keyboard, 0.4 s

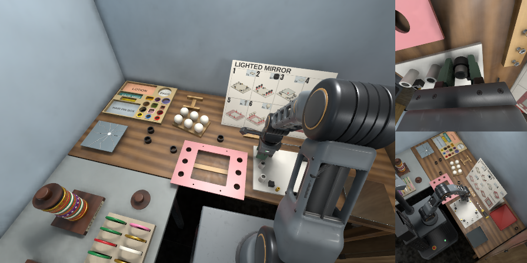R 272 653 388, -1 100 0, 28 0 96, 30. Base. Head 11 52. Camera 1463, 0 79 61, 100 0 0

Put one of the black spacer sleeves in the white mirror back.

> z10
